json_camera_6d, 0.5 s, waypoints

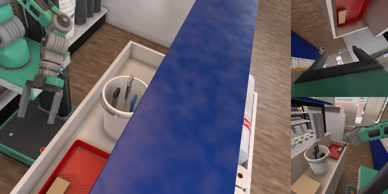R -371 68 791, -20 97 -13, 97 18 -14, 100. Camera 1019, 19 -63 -76
{"arm": {"position": [-0.371, 0.068, 0.791], "rotation": [0.113, 0.155, 0.981, 0.973, 0.184, -0.141], "gripper": 0.100}}

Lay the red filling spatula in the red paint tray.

{"arm": {"position": [-0.323, 0.033, 0.815], "rotation": [0.465, 0.037, 0.885, 0.875, 0.135, -0.465], "gripper": 0.093}}
